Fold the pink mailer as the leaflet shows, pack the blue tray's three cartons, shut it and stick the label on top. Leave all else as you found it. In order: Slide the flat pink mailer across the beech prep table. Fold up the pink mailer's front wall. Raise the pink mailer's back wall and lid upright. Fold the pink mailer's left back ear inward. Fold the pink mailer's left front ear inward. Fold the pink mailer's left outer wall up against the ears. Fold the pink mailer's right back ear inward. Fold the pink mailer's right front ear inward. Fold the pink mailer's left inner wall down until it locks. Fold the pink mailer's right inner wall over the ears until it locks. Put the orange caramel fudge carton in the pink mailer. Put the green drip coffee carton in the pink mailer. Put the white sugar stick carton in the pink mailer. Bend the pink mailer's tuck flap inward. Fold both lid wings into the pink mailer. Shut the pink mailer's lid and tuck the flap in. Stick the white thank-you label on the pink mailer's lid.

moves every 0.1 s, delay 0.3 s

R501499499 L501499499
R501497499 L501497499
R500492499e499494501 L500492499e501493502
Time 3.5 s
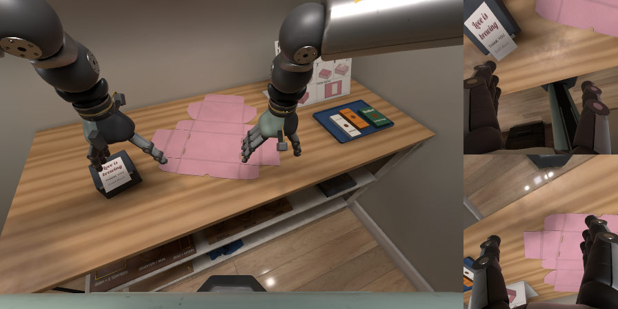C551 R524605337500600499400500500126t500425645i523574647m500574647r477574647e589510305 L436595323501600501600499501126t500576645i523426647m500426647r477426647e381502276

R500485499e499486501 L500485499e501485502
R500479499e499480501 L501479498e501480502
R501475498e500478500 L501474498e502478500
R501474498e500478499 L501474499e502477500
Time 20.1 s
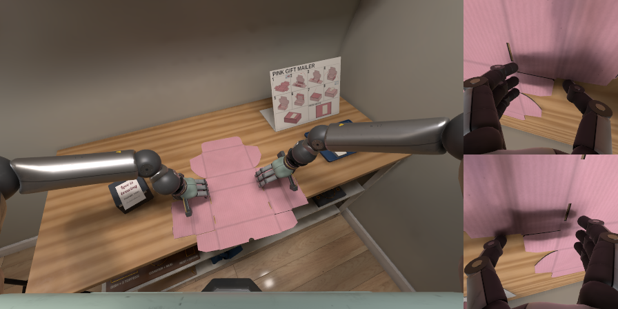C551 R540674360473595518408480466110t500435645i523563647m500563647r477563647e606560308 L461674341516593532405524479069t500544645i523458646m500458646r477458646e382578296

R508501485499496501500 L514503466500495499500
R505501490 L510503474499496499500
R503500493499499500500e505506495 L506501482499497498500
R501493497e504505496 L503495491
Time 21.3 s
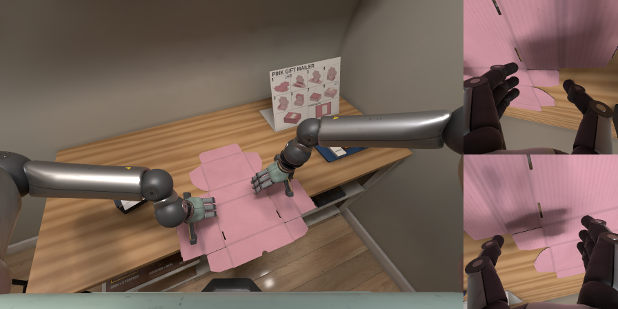C551 R534666345487599509402489481120t500431645i523568647m500568647r477568647e604558310 L470667320514590542402518495070t500545645i523458646m500458646r477458646e386581299

R498499495498503498500 L507497488509515506500e499487504
L508496489507513505500e508476516
L507497490507513504500e526462529
L507498492506511503500e526470526
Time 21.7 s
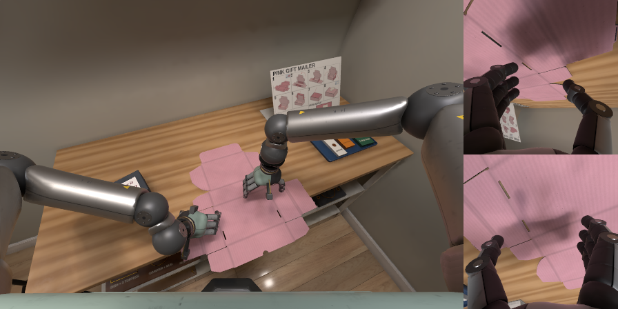C551 R527664338500600501400500499120t500430645i523568647m500568647r477568647e589556318 L474665313519583553405502530070t500545645i523458646m500458646r477458646e387581299

L503498495505508503500e513491510
R500499499 L502498495504506502500e499513495
L504498495503506501500e492529487
L501498496504505501500e491537482
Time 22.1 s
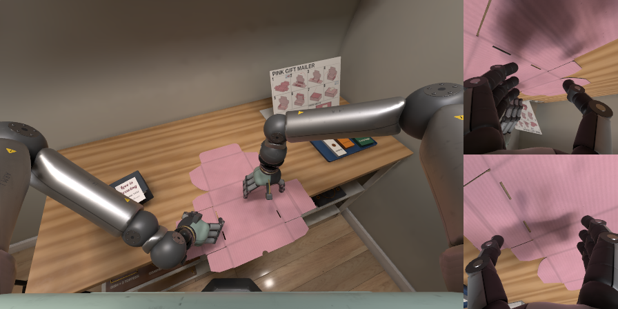C551 R527664338500600500400500499120t500430645i523568647m500568647r477568647e587556318 L476664310523579557411493546070t500545645i523458646m500458646r477458646e394570308

L500498497504505502500e496534484
L500499497505505503500e501529489
L502499497505506502500e504522492
L502499496505506502500e505517495
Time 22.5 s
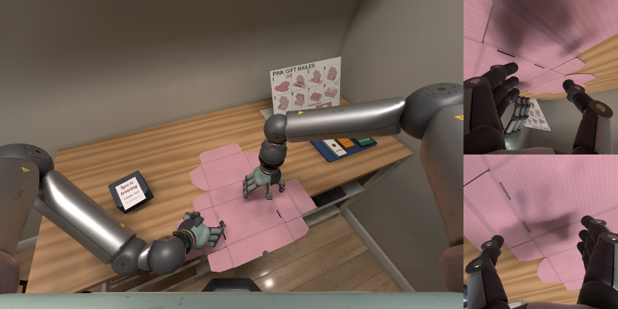C551 R527664338500600500400500499120t500430645i523568647m500568647r477568647e588556318 L477664308525578558415489552070t500545645i523458646m500458646r477458646e393580304

L503498495505507503500e505517494
L505497490508513505500e502525485
L507497485512519507500e493529475
L508496482514523509500e484525467
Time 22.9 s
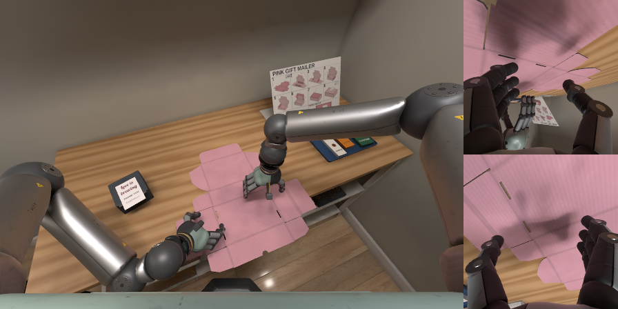C551 R527664338500600500400500499120t500430645i523568647m500568647r477568647e588556318 L477664307528575560421482559070t500545645i523458646m500458646r477458646e393590300

L509495482515525510500e478516466
L508496484514523509500e479508471
L506497487511517506500e483501480
L504498492506510504500e490499489
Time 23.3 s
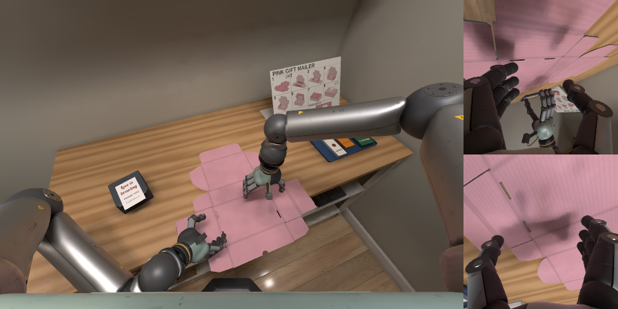C551 R527664339500600500400500499120t500430645i523568647m500568647r477568647e588556318 L481662301537569563443463574070t500545645i523458646m500458646r477458646e391601290

hold
hold
R500499499
hold
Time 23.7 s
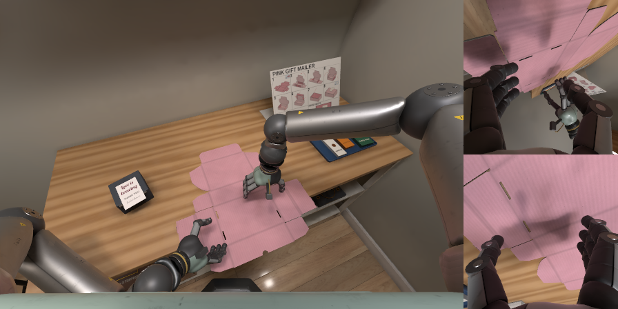C551 R527664339500600500400500499120t500430645i523568647m500568647r477568647e588556319 L483662297544564562464449578070t500545645i523458646m500458646r477458646e384604281

hold
hold
L500500498
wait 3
B499495505
B497485515
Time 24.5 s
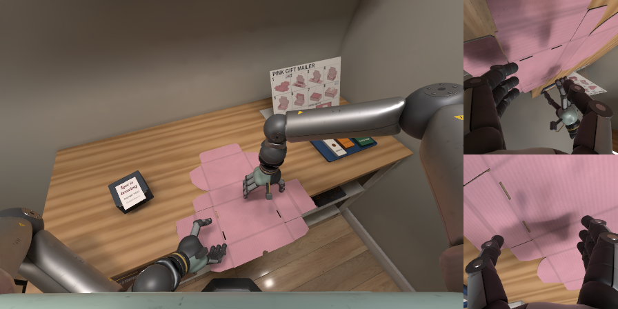C551 R527664339500600500400500499120t500430645i523568647m500568647r477568647e588556318 L483662297545564562464449578070t500545645i523458646m500458646r477458646e384604280

B494471528
B491459540
L505498497 B489448551
B489443556
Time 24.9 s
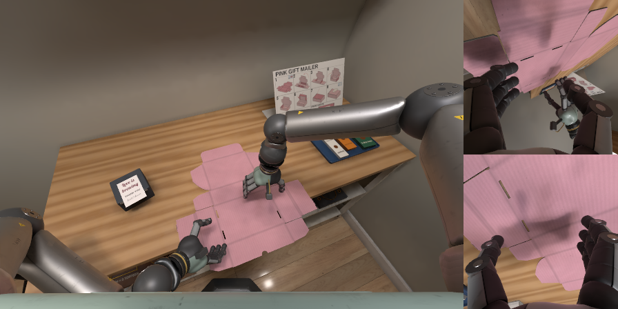C551 R527664338501600500400501499120t500430645i523568647m500568647r477568647e589556317 L483662297545564562463450578070t500545645i523458646m500458646r477458646e385604281

B489440559
B489440559
B489443556
B490451549
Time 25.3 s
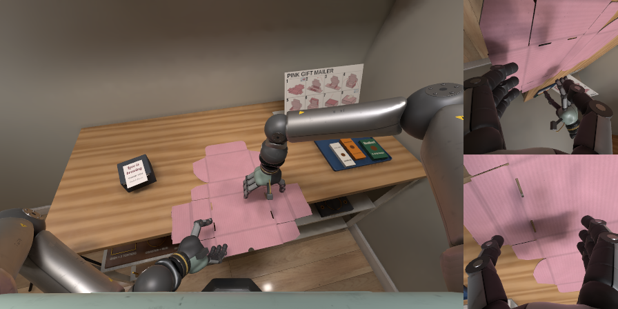C551 R527664339500600500400500499120t500430645i523568647m500568647r477568647e587556318 L483661297544564562464449578070t500545645i523458646m500458646r477458646e382604284

B492461539
B495473527
B497487513
hold
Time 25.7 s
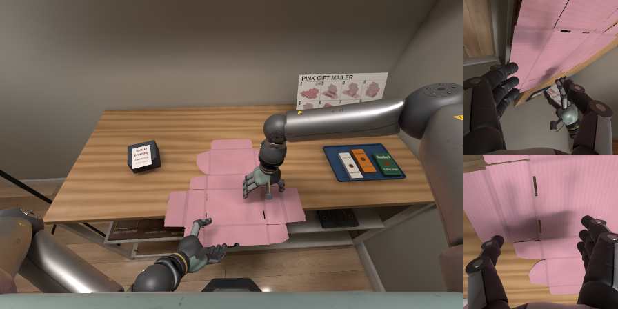C551 R526664339500600500400500499120t500430645i523568647m500568647r477568647e586556318 L482661297544564562464449578070t500545645i523458646m500458646r477458646e381604283

hold
hold
hold
hold
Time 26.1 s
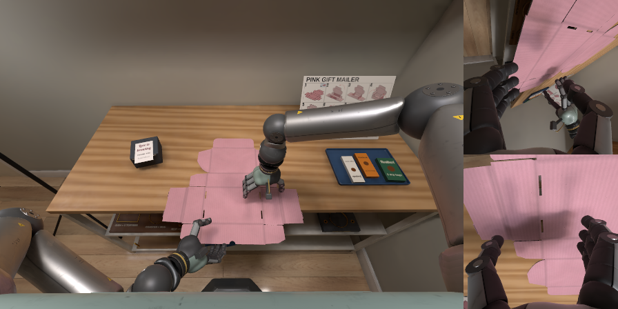C551 R526664339500600500400500499120t500430645i523568647m500568647r477568647e587556319 L482662297544564562463449578070t500545645i523458646m500458646r477458646e383603280

hold
hold
hold
R491507500 L501508498500501500500e497500496
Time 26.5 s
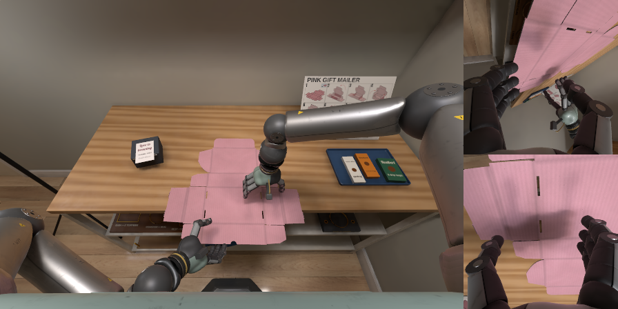C551 R527664339500600500400500499120t500430645i523568647m500568647r477568647e587556319 L483662297545564562464449578070t500545645i523458646m500458646r477458646e384604280

R482515500500501500500 L502517498e494502491
R476523500 L502525497500502500500e494504486
R475526501500502500500 L502529497e494506484
R483523500 L500530497e496507484
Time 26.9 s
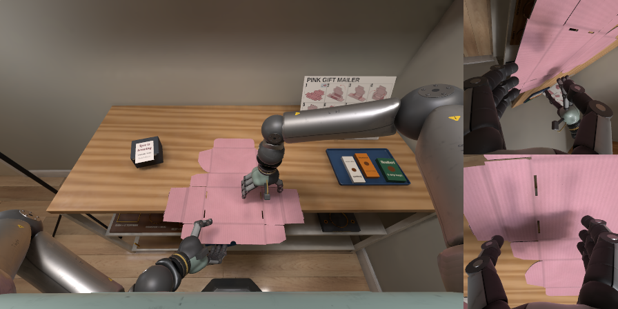C551 R524666339500600500400500499120t500430645i523568647m500568647r477568647e586557319 L483664297545564562464449578070t500545645i523458646m500458646r477458646e383604279

R494517499 L500527498e497507486
R500511499 L501520502e497504490
R501508499 L502514507e498501498
L501508513
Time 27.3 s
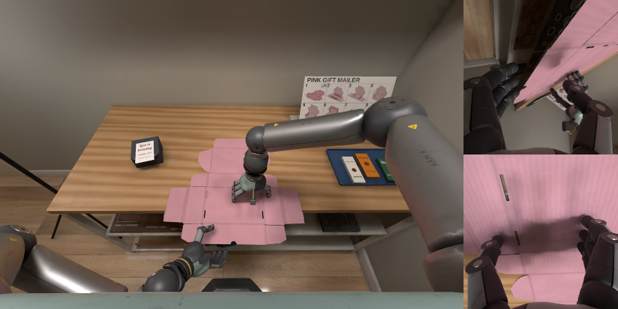C551 R516676339501600499400501501120t500430645i523568647m500568647r477568647e576564321 L484677296546564561465449579070t500545645i523458646m500458646r477458646e382608272

L500502518
L500495516499501500500
L501489511498502500500
L501482506496503500500
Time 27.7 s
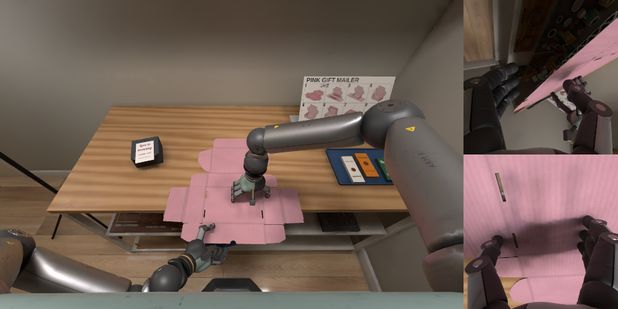C551 R515677340499600500400499501120t500430645i523568646m500568646r477568647e576566322 L484682301546564562465449579070t500545645i523458646m500458646r477458646e381609271

L502475506494504499500
Rm500499500 L502472511492505499500
Rt500501501i500499500 L504471516491506500500
L505476518489507502500r500505500
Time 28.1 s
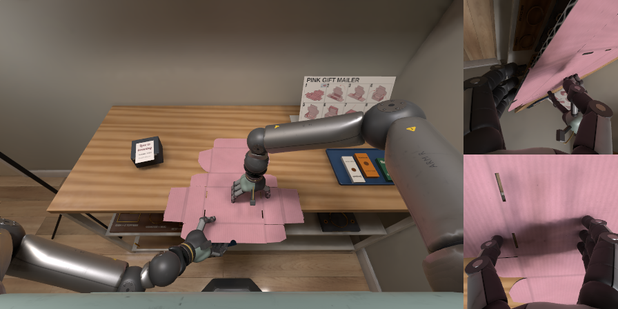C551 R515677340499600500400499501120t500430644i523568646m500568646r477568647e576566322 L484677306548567557468452582070t500545645i523458646m500458646r477455647e379603275

Ri500499501 L505481520488508504500r500506500e504458535
L504486523487508506500r500507500e513461539
Rt500502501 L505490529485508508500r500509500e524465543
Ri500500501m500500501 L505492535484507510500e534467545
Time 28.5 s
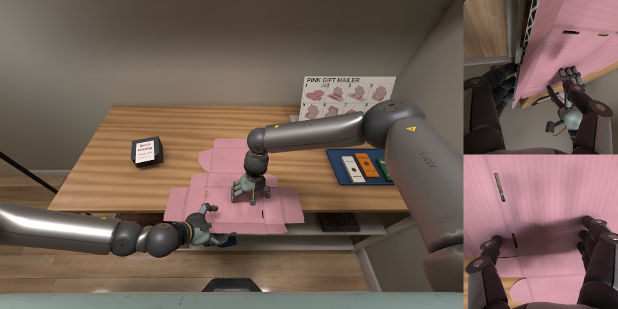C551 R516677340499600499400499501121t500429645i523568646m500568646r477568647e576566322 L485667312551574543477463590070t500545645i523458646m500458646r477452647e374588282

Rt500502501 L504496537488505514500r500510499e541472544
Rt500503501 L505500534493502515500r500509499
L505503527497500512500m500503500
L504503519499500508500i500506500
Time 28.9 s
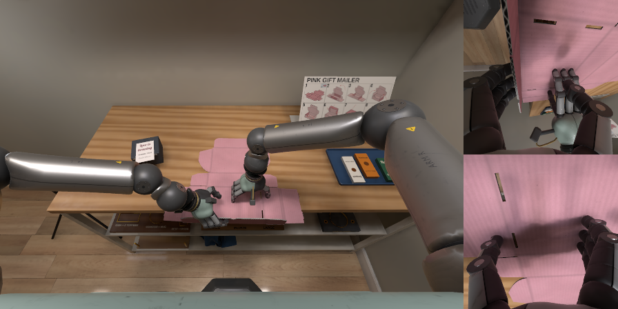C551 R515677340499600500400499502121t500430645i523569647m500568647r477568647e576566322 L487664323545587521492480598072t500545645i523455647m500455647r477455647e383573299

Ri500498500 L502502510500500504500i500508500r500503500
Li500509500m500504500r500501500
Ri500497500r500499500 Li500511500r500498501
R501507497500499499500i500497501m500498500 L501500502501500500500i500512500r500497501
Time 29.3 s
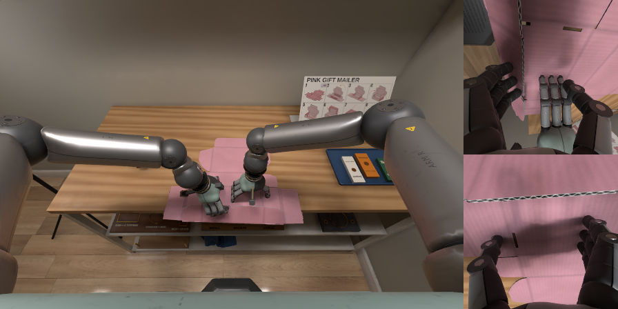C551 R515677340499600500400499502121t500430645i523569647m500569647r477568647e576566321 L487665332531594516496484599072t500545645i523451646m500456647r477462646e396568311

L500499500501500499500i500512500r500496500
Ri500497501 L499498492501501494500i500513500m500503500r500497500
L497496482502501489500i500512500m500501500
Rt500504500 L495493470506499485500i500511500m500499500
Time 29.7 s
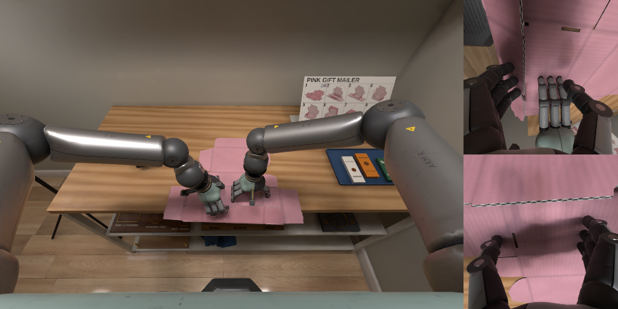C551 R515677340499600500400499502121t500429645i523569646m500569646r477568646e576566322 L487665332531594516496484599070t500545645i523453647m500457647r477460647e398567311

R504505497i500496500m500496500r500497500 L495488463509497485500m500498500
R510498497t500507500i500494500m500494500r500494500 L495478466509496489500i500503500e464504466
R519489498500500499500t500506501i500493501m500493501 L497473479504498495500i500500499
R528478501501501502500t500504501i500493501m500493501r500494501 L498480501493504501500i500498500
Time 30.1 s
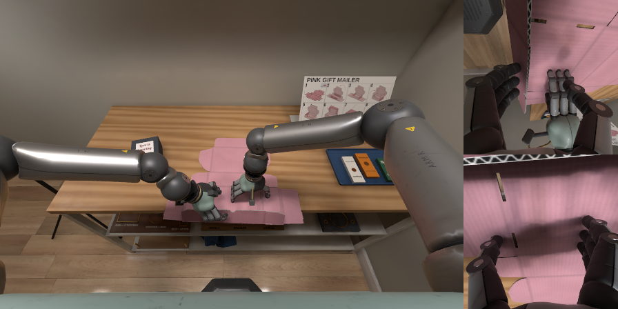C551 R515677340499600500400499502121t500429644i523569646m500569646r477568646e576566321 L486663323545587522492480598069t500545645i523463647m500459647r477458647e386570303

R533473505502503507500t500505500i500492500m500493500r500493500 L498491519483509505500i500494500
R534477513503505516500t500508500i500490500m500491500r500491500 L497500531478512508500i500494500
R533483520504506524500t500509500i500490500m500490500r500489500 L496509532478512508500i500495500
R532486525506507529500t500508500i500489500m500489500r500489500 L497523524483509505500
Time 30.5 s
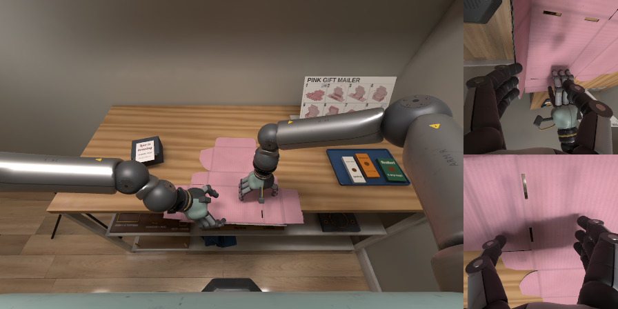C551 R524671340497600501400497503108t500435645i523561647m500561647r477561647e584562320 L485654319550585520492482598070t500545645i523463646m500457647r477458647e378568295

R531488526507508531500t500508500i500489500m500488500r500489500e559509449 L499535513490505503500
R530489527508508532500t500508500i500489500m500488500r500489500 L499539503
R527492529508508532500t500508500i500495500m500495500r500495500 L498535499e513517505
R519499532508508532500t500509500i500495500m500495500r500495500 L499523499
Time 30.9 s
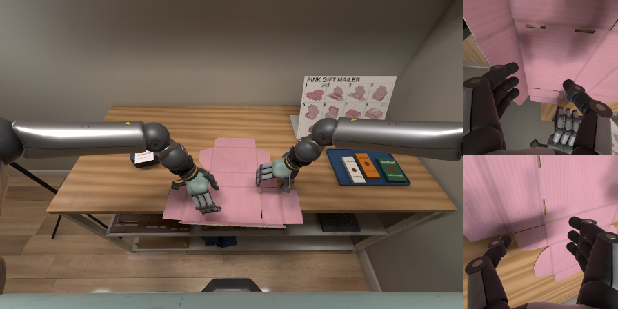C551 R536664349463592509408462511086t500444645i523548646m500549647r477549646e612561303 L482661329542590488507510599070t500545645i523458647m500457647r477458647e389563306

R511506535508508532500t500509500i500496500m500496500r500495500 L499512500
R504513538508508532500t500510500i500496500 L499505500500500500500
R499515536508508530500t500502500i500497500m500497500
R498514528507506525500i500499500m500499500r500499500
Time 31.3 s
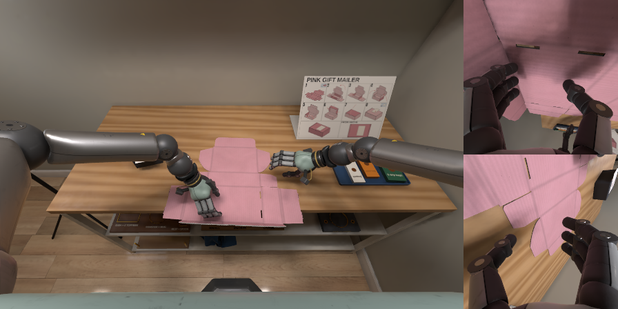C551 R546661364427564525437423514069t500453645i523540646m500540647r477540646e626569288 L482674330542590487508511599070t500545645i523458647m500457647r477458647e395570309

R498509518505504517500t500502500
R497505507502503509500t500504499i500498500m500498500r500498500
Rt500512498i500494499m500494499r500494499
Rt500501500i500500501m500501500r500501500
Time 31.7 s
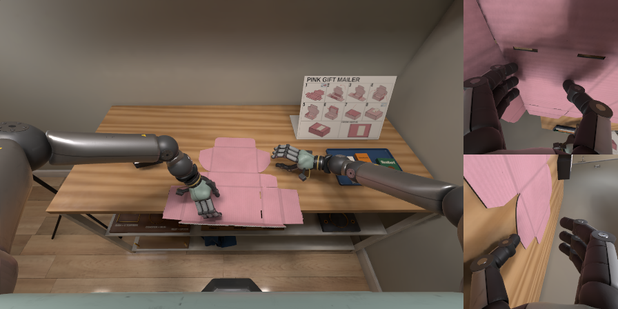C551 R547666378412529537473404510062t500457645i523537647m500537647r477537646e617590287 L482674330541590486508511599070t500545645i523458647m500457647r477458647e395570309

Rt500499500i500502500m500502500r500502500
hold
Rt500499500
R498499500 L499500500
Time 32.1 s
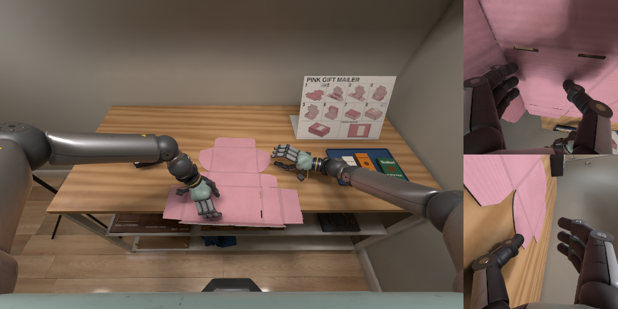C551 R546667379411524539478403510054t500463645i523535647m500535646r477535646e614596287 L482674330542590486508511599070t500545645i523458647m500457647r477458647e395570309

hold
hold
R499499499 L499499499
hold
hold
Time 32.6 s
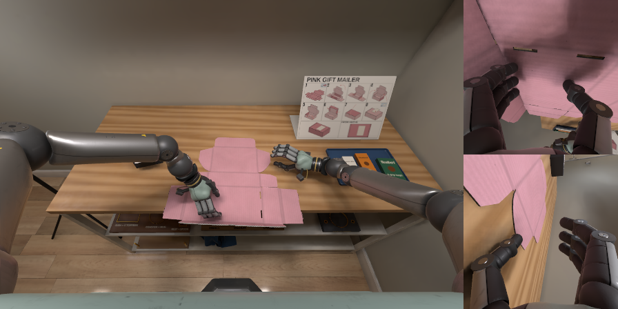C551 R546667379411524539478403510057t500462645i523537646m500537646r477537646e613596288 L482674330542590486508511599070t500545645i523458647m500457647r477458647e395570309

L499500499501500500500
L499501500503500500500
L500502499506500500500
L500502498509500499500
L499502496512501499500
L499502495514500499500
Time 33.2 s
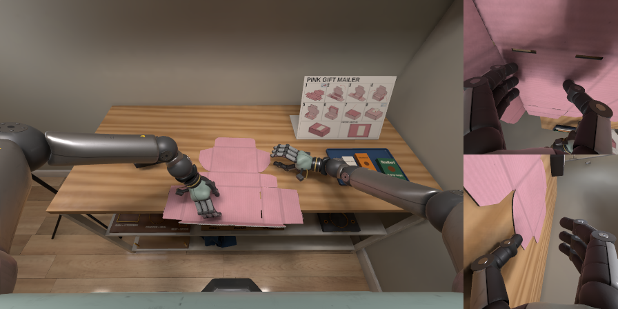C551 R546667379411524539478403510057t500462645i523537646m500537646r477537646e613596288 L482675330541590489508508599070t500545645i523457646m500457647r477458647e395571308

L499503496512500500500
L499503497509500500500
R494500500 Li500502501
R487500500
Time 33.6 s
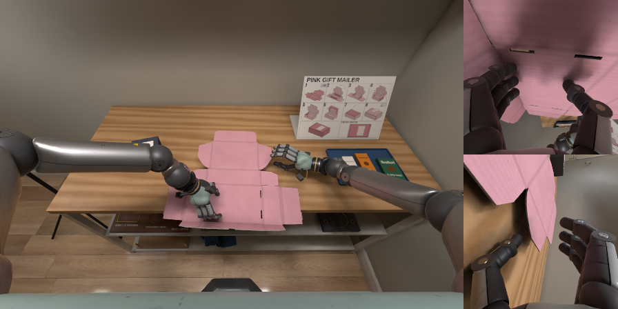C551 R546667380411524539478403510057t500462645i523537646m500537646r477537646e613596288 L482674330542591504509491599070t500545645i523456646m500457647r477458647e390571306

R476499501 L499504500501500499500
R467499501 Li500502502
R467498501 Li500503502
R476499501
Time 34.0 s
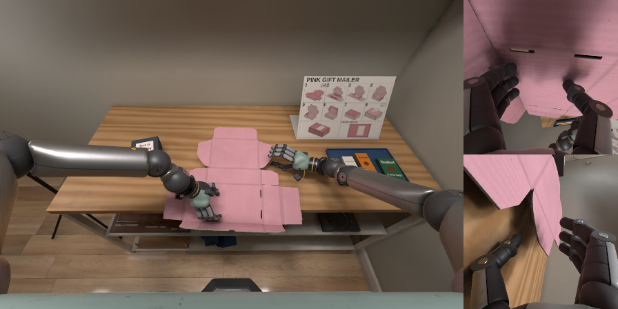C551 R542667380411524539478403510057t500462645i523537646m500537646r477537646e612596289 L482674330542590509509486599070t500545645i523456646m500457647r477458647e389572305

R487499500 L499505500498499500500t500501499
R495499499 L499505501494499500500i500503501
L499507503489500500500i500503501
R500500500 L499509504483500500500
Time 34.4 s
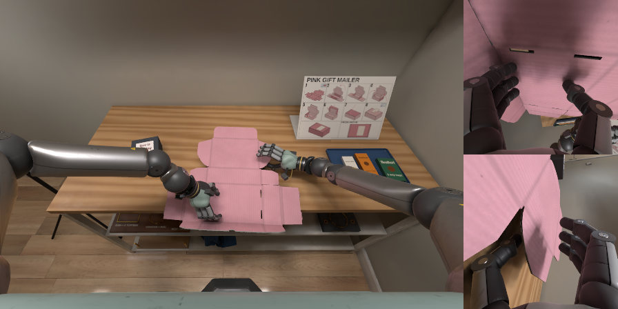C551 R531667381411524539478403510057t500462645i523537646m500537646r477537646e609598291 L482674330542590508509486599070t500545645i523456647m500457647r477458647e389572305

L499510504484500501500
L499510502488500501500t500500501
R499495498504498498500 L499509500493499500500
R498490495510495496500 Li500504500
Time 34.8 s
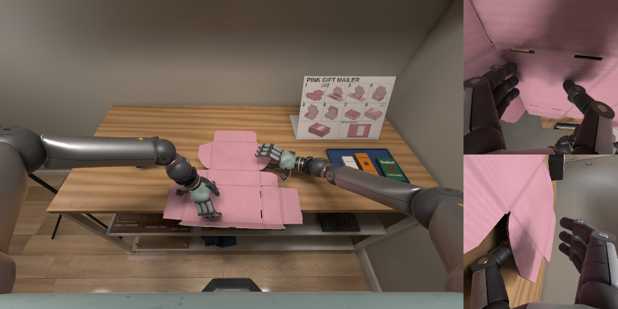C551 R530667381411524539478403510058t500461645i523537646m500537646r477537646e609598291 L482675331542590491509506599070t500545644i523456647m500457647r477458647e393571308

R498485491516491493500 Lt500504502i500501499
R497482486522487490500t500503500e509477508 Li500500499
R497482483525484489500e509474509 Lt500505502
R497483480525484488500t500504500 Lt500506502
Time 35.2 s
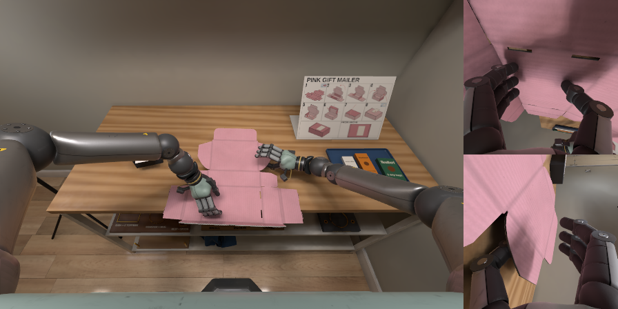C551 R530665379410524537474403499060t500459645i523537646m500537646r477537646e610597291 L482675332542589485508512599067t500542644i523458647m500457647r477458647e396572310

R497485477525484488500t500505500 Lt500507502i500499500
R497487476525484488500
R498492474525483488500t500505500 Lt500508501
R498497473525483489500t500505500 L499510496496501501500t500509501
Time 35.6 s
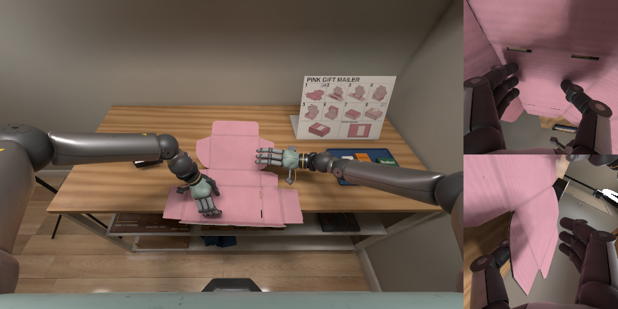C551 R528658371408528526463417458060t500459645i523537646m500537646r477537646e614587293 L482675332542590486508511599067t500541645i523458647m500457647r477458647e396571309

R499501472525484489500t500505500
R499504472525484488500t500505500 Lt500510501
R498509473525486487500e505486499
R496515473526489485500e507494494 Lt500510501
